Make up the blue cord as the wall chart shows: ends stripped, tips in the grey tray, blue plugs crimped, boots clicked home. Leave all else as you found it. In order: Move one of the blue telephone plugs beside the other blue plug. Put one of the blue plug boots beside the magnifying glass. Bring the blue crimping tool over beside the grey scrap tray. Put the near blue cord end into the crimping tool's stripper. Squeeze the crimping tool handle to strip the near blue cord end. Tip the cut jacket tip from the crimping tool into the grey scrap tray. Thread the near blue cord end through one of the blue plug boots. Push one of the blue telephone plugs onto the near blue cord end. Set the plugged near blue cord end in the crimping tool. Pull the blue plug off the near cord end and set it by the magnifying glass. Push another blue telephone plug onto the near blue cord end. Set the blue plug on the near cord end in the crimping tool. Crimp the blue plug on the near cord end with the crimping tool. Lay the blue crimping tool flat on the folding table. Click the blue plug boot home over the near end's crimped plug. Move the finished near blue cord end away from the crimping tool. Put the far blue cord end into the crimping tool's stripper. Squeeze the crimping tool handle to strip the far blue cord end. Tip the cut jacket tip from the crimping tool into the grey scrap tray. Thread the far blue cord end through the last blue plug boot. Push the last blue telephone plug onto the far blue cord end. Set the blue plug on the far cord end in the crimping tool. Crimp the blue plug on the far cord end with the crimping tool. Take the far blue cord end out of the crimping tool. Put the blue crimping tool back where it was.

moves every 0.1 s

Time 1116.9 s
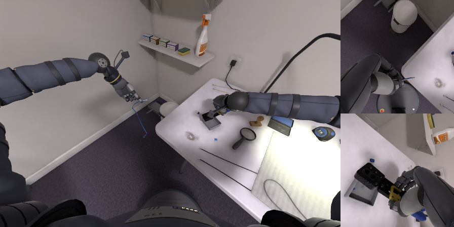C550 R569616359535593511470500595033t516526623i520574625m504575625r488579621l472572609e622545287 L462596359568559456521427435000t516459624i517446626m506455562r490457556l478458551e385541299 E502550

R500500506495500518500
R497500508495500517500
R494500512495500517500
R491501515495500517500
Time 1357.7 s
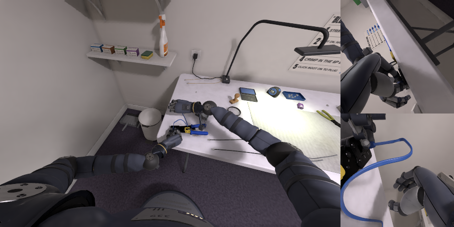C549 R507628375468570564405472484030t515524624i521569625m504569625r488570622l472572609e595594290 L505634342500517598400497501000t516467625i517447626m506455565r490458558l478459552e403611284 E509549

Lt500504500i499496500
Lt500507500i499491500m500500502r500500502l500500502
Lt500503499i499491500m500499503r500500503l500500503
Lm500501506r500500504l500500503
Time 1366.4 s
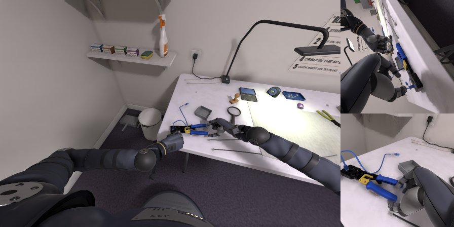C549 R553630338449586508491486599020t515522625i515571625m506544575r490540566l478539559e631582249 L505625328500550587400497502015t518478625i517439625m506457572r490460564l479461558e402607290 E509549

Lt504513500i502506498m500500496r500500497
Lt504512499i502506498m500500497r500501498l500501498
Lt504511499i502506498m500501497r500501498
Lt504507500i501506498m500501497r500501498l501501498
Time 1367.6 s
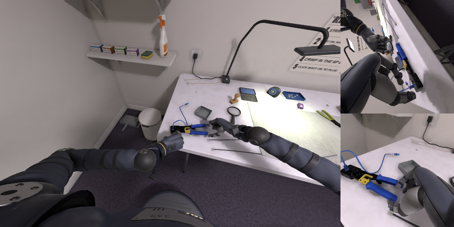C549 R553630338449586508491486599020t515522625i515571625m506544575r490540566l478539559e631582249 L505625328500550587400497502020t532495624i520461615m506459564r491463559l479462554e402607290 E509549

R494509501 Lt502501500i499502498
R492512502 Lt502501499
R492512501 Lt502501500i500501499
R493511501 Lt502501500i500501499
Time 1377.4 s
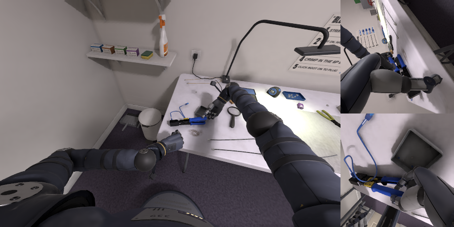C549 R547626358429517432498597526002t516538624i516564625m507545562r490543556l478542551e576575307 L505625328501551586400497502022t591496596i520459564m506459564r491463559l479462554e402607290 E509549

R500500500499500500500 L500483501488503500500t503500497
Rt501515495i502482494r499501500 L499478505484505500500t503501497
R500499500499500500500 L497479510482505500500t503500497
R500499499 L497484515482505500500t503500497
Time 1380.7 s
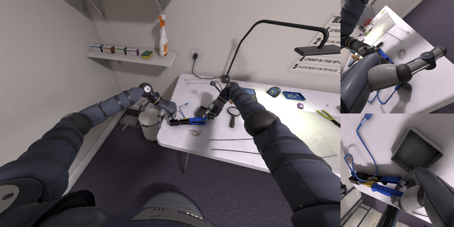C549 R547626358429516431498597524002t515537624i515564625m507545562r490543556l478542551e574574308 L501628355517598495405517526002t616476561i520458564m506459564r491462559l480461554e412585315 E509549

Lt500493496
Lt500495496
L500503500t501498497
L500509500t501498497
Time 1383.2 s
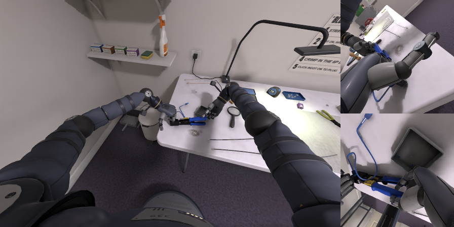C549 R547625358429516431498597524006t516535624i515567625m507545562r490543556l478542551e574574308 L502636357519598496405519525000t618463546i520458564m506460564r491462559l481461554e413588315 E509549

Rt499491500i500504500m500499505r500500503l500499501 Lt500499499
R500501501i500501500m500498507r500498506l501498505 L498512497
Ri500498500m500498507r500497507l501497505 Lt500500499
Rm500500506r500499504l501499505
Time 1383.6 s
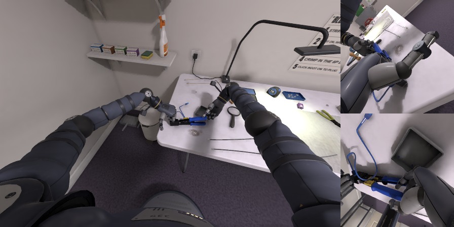C549 R547625358429516432498597524014t515526624i515569625m507543569r490541562l478539555e574574308 L502636357519598496405519525000t618462545i520458564m506460564r491462559l481461554e413588315 E509549

Ri500499500r500500502l500500504 Lt500500499
Rm500500502r500500502
Rm500500502r500499503
Rr500500502l501500501 Lt500499499
Rr500500501
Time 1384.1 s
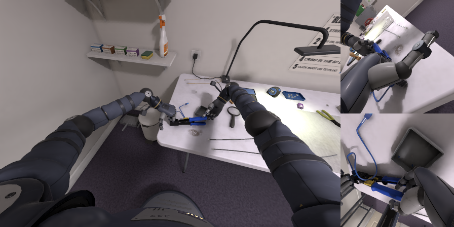C549 R547625358429516432498597524014t515526624i515568625m507543574r490541566l479539559e574574308 L502636357519598496405519525000t618462543i520458564m506460564r491462559l481461554e413588315 E509549

hold
Lt500500499
Lt500500499
R501501501
Lt500499499
hold
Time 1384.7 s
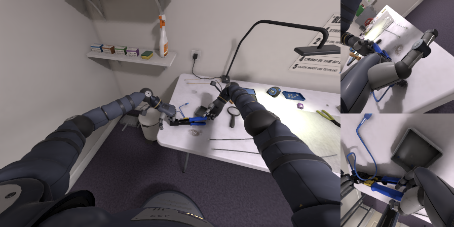C549 R547625358429516432498597524014t515526624i515568625m507543574r490541566l479539559e574574309 L502636357519598496405519525000t618461542i520458564m506460564r491462559l481461554e413588315 E509549

Lt500499499
R502501502501500500500 Lt500500499
R506501503504500500500 Lt500500499
R510500505507500501500 Lt500500499
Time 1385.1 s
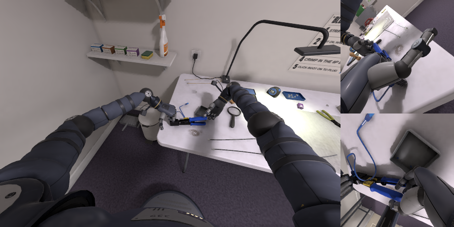C549 R549626359429519432498596528014t515526624i515568625m507543574r490541566l479539559e577574308 L502636357519598496405519525000t618460540i520458564m506459564r491462559l481461554e414588315 E509549

R514499506508500501500 L499512497
R514496507509499501500 Lt500499499
R515495507511498500500 Lt500499499
R511497505508498499500 Lt500499499
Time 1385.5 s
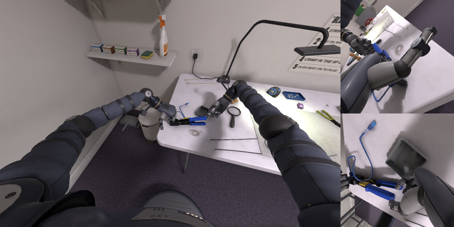C549 R555624361430528434496591542014t515526624i515568625m507543574r490541566l479539559e585575305 L502636357519598496405519525000t618459539i520458564m506460564r491462559l481461554e414588315 E509549

R506499502
R501500502501499500500 Lt500500499
hold
hold
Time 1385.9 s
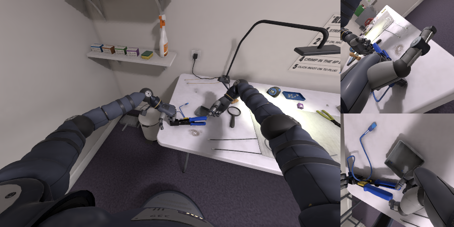C549 R556624362431529434496590544014t515526624i515568625m507543574r490541566l479539559e587574304 L502636357519598496405519525000t618459538i520458564m506460564r491462559l481461554e414588315 E509549

hold
R501500501501500500500
R505496502506498499500 Lt500499499
R509492504511495499500
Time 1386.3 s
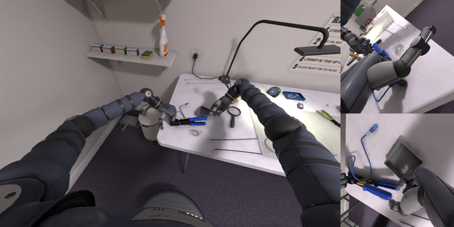C549 R557623362433534434496587549014t515526624i515568625m507543574r490541566l479539559e589574303 L502636357519598496405519525000t618459537i520458564m506460564r491462559l481461554e414588315 E509549

R507491504513491500500
R502494503514489500500 Lt500500501
R500495501514488501500 Lt500501501
R500495500513488501500
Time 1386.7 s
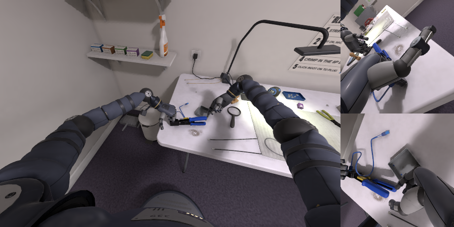C549 R559620363444548432486575565014t515526624i515568625m507543574r490541566l479539559e595574301 L502636357519598496405519525000t618459538i520458564m506460564r491462559l481461554e414588315 E509549

R500496501513488501500 Lt500500499
R499496501514488501500 Lt500500499
R500496500514488501500 Lt501500500
R500495500513488502500 Lt500500501
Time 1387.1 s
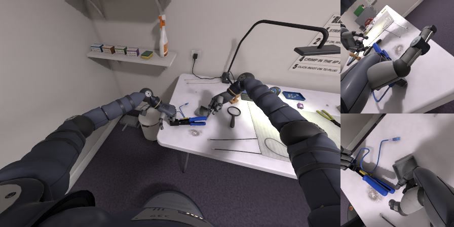C549 R559618363456561435472560575014t515526624i515568625m507543574r490541566l479539559e599574298 L502636357519598496405519525000t618459537i520458564m506460564r491462559l481461554e413588315 E509549

R499495500513488502500e510498494
R499495499514487501500 Lt499499500
R499496498514487501500 Lt500500499
R499496498513488501500
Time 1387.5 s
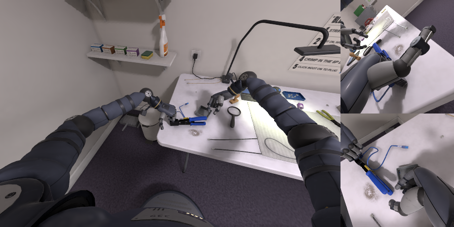C549 R559616362467574441456543579014t515526624i515568625m507543574r490541566l479539559e603574295 L502636357519598496405519525000t618459537i520458564m506460564r491462559l481461554e413588315 E509549

R498497498513488501500
R497497498513488502500
R497498497513488502500
R497500496514488501500
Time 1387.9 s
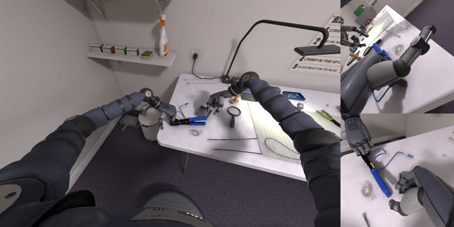C549 R558615361475584452441526576014t515526624i515568625m507543574r490541566l479539559e607576292 L502636357519598496405519525000t618459537i520458564m506460564r491462559l481461554e413588315 E509549

R496501496514488501500 Lt500500501
R497501497513488501500
R497501497513487501500
R497502497513487502500 Lt500500499
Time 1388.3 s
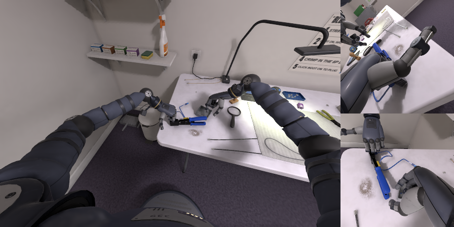C549 R557616359482593467426510567014t515526624i515568625m507543574r490541566l479539559e610578288 L502636357519598496405519525000t618459538i520458564m506460564r491462559l481461554e413588315 E509549

R497503497513488502500 Lt500500499
R497503496514488501500
R498503496514488501500 Lt500500501
R498503497513488502500e506503492
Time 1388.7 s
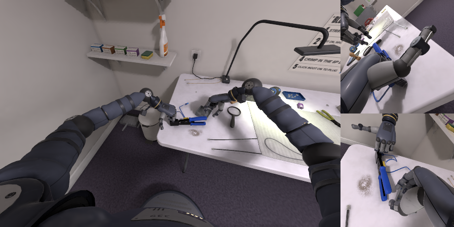C549 R555617358485598484415495553014t515526624i515568625m507543574r490541566l479539559e613581284 L502636357519598496405519525000t618459538i520458564m506460564r491462559l481461554e413588315 E509549

R497503497513488502500 Lt500499500
R497503497514488501500 Lt500500499
R498504497514488501500
R499503497512488501500
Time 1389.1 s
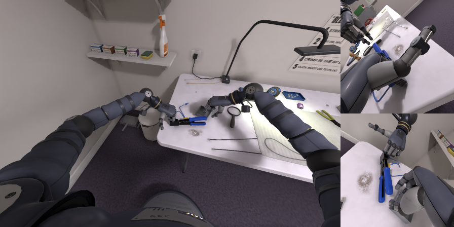C549 R554618357484599502407485534014t515526624i515568625m507543574r490541566l479539559e615583280 L502636357519598496405519525000t618459537i520458564m506460564r491462559l481461554e413588315 E509549

R499502499507493501500
hold
Lt500500501
hold
Rt503493500i501498500m500500498r500500498l500500498
Ri502496499 Lt500500499
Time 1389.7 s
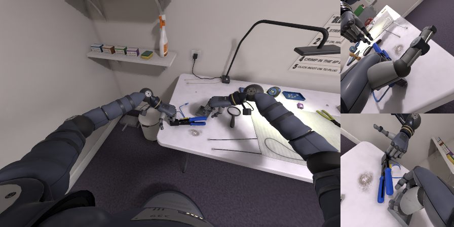C549 R554618357484599505406483530016t516524624i515568625m507543574r490541565l479539559e615584278 L502636357519598496405519525000t618459538i520458564m506460564r491462559l481461554e413588315 E509549

Rt502493500 Lt500500499
Rt502493500i501496499m499500498r500499499
Rt502493500i501496499r500499499l500499499 Lt500500501
Rt502493500i501496499m499500498
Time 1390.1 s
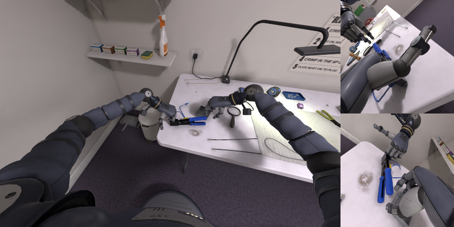C549 R554618357484599505406483530023t519515624i517563624m506543571r490540563l478539557e615584278 L502636357519598496405519525000t618459537i520458564m506460564r491462559l481461554e413588315 E509549

Rt502495500i501496499m499500498r500500498
Rt502497500i501496499l501500499 Lt500500499
Rt502498500i501496499m500500498r500499499 Lt500500499
Rt502498500i501496499r500499499l501500499
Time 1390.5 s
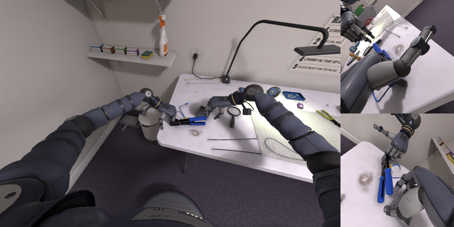C549 R554618357484599505406483530025t521510624i519558623m505543569r490540562l479539556e615584278 L502636357519598496405519525000t618459538i520458564m506460564r491462559l481461554e413588315 E509549

Ri501496499m500499499
Rt502499500i501496499m500499499r500500499l500499499
Rt502499500i501496498m500499499r500500499 Lt500500501
Ri500496498m500499499
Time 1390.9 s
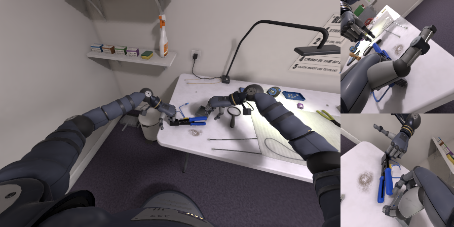C549 R554618357484599505406483530024t524508624i520553621m505542567r490539561l479538555e615584278 L502636357519598496405519525000t618459537i520458564m506460564r491462559l481461554e413588315 E509549

Rt501500500i500496498m500499499r500499499 Lt500499500
Rt501499500i500497498m500499499
Ri500497498m500499498r500499499 Lt500500499
Rt501499500i500497498r500500498 Lt500501500
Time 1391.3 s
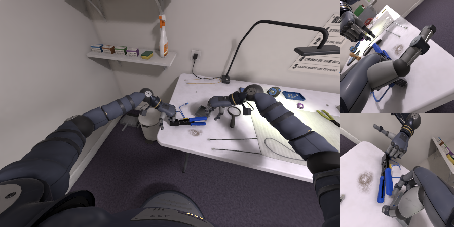C549 R554618357484599505406483530021t525508624i520548618m505541565r490538560l478538555e615584278 L502636357519598496405519525000t618459537i520458564m506460564r491462559l481461554e413588315 E509549

Rt501499500i500497498r500500499
Ri500497498m500500499
Rt501499500i500497498
Ri500497498
Rt501499500i500497498
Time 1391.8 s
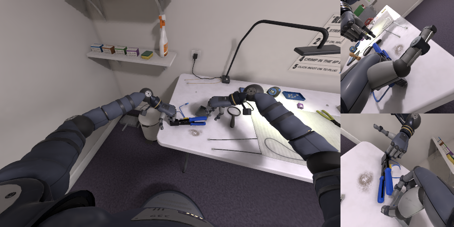C549 R554618357484599505406483530020t526507624i520543615m505541564r490538559l478538554e615584278 L502636357519598496405519525000t618459537i520458564m506460564r491462559l481461554e413588315 E509549

Ri500497498
Rt501499500i500497498
Ri500497498
Ri499497498
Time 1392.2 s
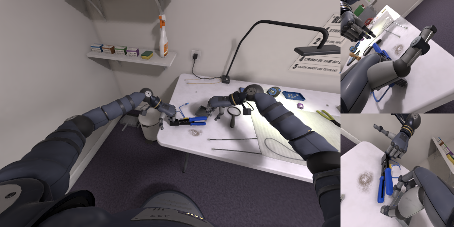C549 R554618357484599505406483530019t527506624i520539612m505541564r490538559l478538554e615584278 L502636357519598496405519525000t618459537i520458564m506460564r491462559l481461554e413588315 E509549

Rt501499500i500497498
Rt501502500
Rt501499500i500497498
Rt501499500i500497498
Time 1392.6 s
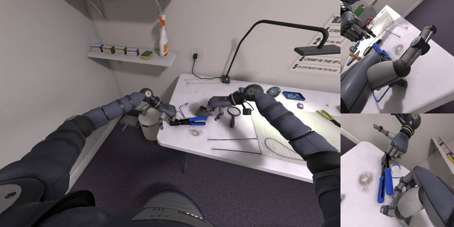C549 R554618357484599505406483530017t528506624i520536610m505541564r490538559l478538554e615584278 L502636357519598496405519525000t618459537i520458564m506460564r491462559l481461554e413588315 E509549

Ri500497498
Rt501499500
Rt501500500i500499499
Rt501501500
Rt501501500
Ri500500499
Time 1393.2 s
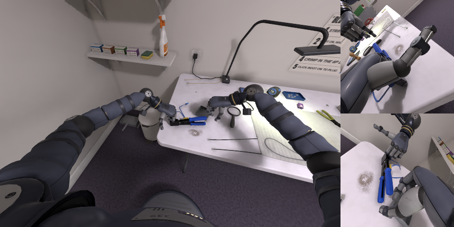C549 R554618357484599505406483530017t531505624i520533607m505541564r490538559l478538554e615584278 L502636357519598496405519525000t618459537i520458564m506460564r491462559l481461554e413588315 E509549

Rt501499499
Rt501498500
Ri500500499
Rt501499500
Rt501498500i500499499
Ri500499499
Ri500499499
Rt509503499i499499496
Ri499499496
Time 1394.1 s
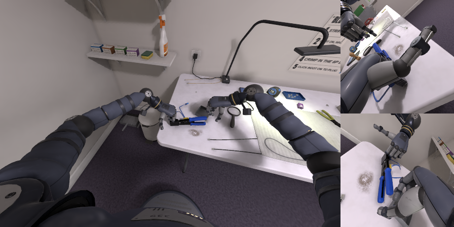C549 R554618357484599505406483530019t534502624i520532604m505541564r490538559l478538554e615584278 L502636357519598496405519525000t618459537i520458564m506460564r491462559l481461554e413588315 E509549

Rt509503498i499499495
Rt509501497i500499495
Rt508500498i500499495
Rt507500498i500499495
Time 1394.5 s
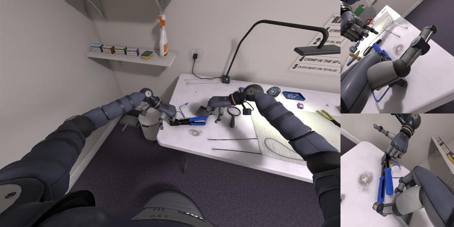C549 R554618357484599505406483530015t547505621i519530597m505541564r490538559l478538554e615584278 L502636357519598496405519525000t618459537i520458564m506460564r491462559l481461554e413588315 E509549

Rt507500498i500499495
Rt507501498i500500495
Ri500500496
Rt507501497i500500495
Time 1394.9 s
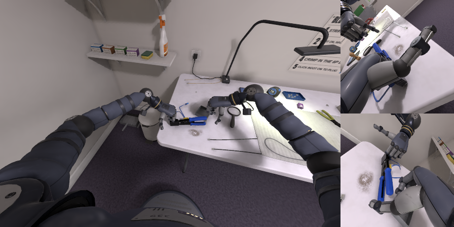C549 R554618357484599505406483530014t556505619i519529590m505541564r490538559l478538554e615584278 L502636357519598496405519525000t618459537i520458564m506460564r491462559l481461554e413588315 E509549

Rt507501497i500500495
Rt507500497i500500495
Rt506500497i500501495
Rt507501497i500501496
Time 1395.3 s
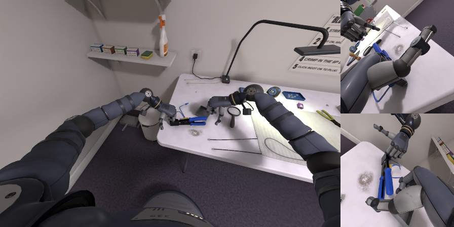C549 R554618357484599505406483530014t564506615i519530584m505541564r490538559l478538554e615584278 L502636357519598496405519525000t618459537i520458564m506460564r491462559l481461554e413588315 E509549

Rt507501497i500501496
Rt506501497i500501496
Rt506501496i500502496
Rt506501496i500502496
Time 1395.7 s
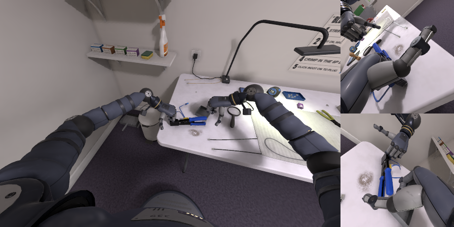C549 R554618357484599505406483530013t573508611i519531578m505541564r490538559l479538554e615584278 L502636357519598496405519525000t618459537i520458564m506460564r491462559l481461554e413588315 E509549

Rt506501496i500502496
Rt507502495i500502496
Rt509503494i501502496
Ri501502496
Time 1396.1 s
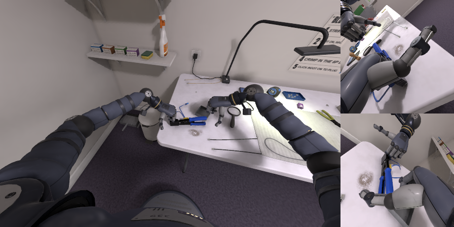C549 R554618357484599505406483530012t582510604i519534573m505541564r490538559l479538555e615584278 L502636357519598496405519525000t618459537i520458564m506460564r491462559l481461554e413588315 E509549

Rt510503492i500502496
Rt510503491i500503496
Rt509504491i500503497
Rt509504491i501503497
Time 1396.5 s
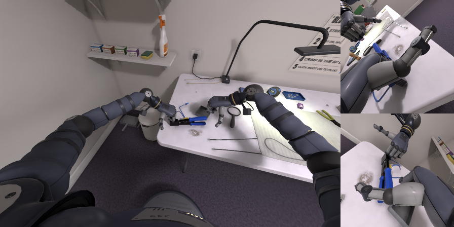C549 R554618357484599505406483530010t595514594i520538567m505541564r490538559l479538555e615584278 L502636357519598496405519525000t618459537i520458564m506460564r491462559l481461554e413588315 E509549

Rt508504490i501503497
Rt508505490i501503497
Rt507505489i500502498
Rt507505489
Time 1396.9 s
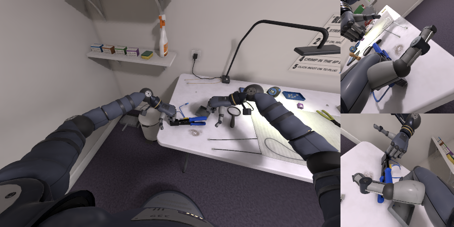C549 R554618357484599505406483530006t605520581i521542564m505541564r490538559l479538555e615584278 L502636357519598496405519525000t618459537i520458564m506460564r491462559l481461554e413588315 E509549

Rt506505489
Rt506505489
Rt505505488
Rt505506487
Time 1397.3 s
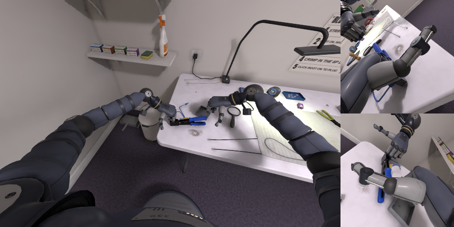C549 R554618357484599505406483530000t613527566i521542563m505541564r490538559l479538555e615584278 L502636357519598496405519525000t618459537i520458564m506460564r491462559l481461554e413588315 E509549

R499505500t504507486
R498513497500502500500t503507487
R497518496500503500500
R496519498
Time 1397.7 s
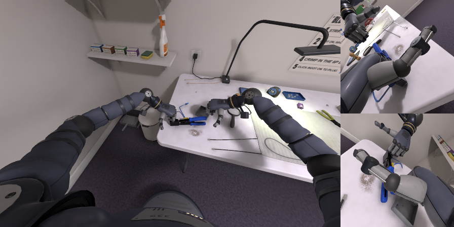C549 R553622356484599505407483532000t618535549i521542563m505541564r490538559l479538555e615586277 L502636357519598496405519525000t618459537i520458564m506460564r491462559l481461554e413588315 E509549

R496518500
R497515501
R499512501
R500510501
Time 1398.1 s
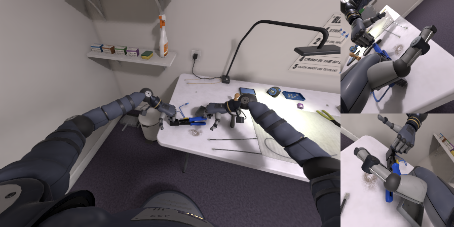C549 R552629355484599505407483532000t618536548i521542563m505541564r490538559l479538555e614589276 L502636357519598496405519525000t618459537i520458564m506460564r491462559l481461554e413588315 E509549

R500508501
R500508501
R500508501m500499499
R500509501
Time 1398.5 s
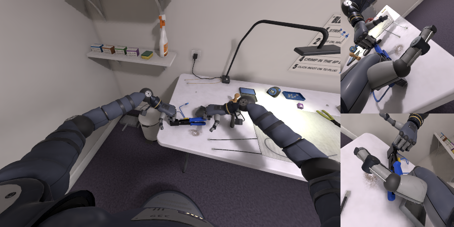C549 R552632356484599506407483533000t618536548i521542563m505540564r490538559l479538555e613590276 L502636357519598496405519525000t618459537i520458564m506460564r491462559l481461554e413588315 E509549

R500509500
R500509500
R500509501m500500501
R500508501m500500502
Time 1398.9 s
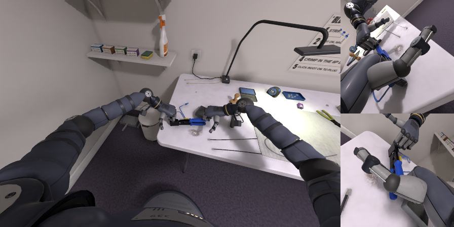C549 R552634356483598506407482532000t618536548i521542563m505540563r490538559l479538555e613591276 L502636357519598496405519525000t618459537i520458564m506460564r491462559l481461554e413588315 E509549

R500509500m500501503
Rm501502504
L498512498
hold
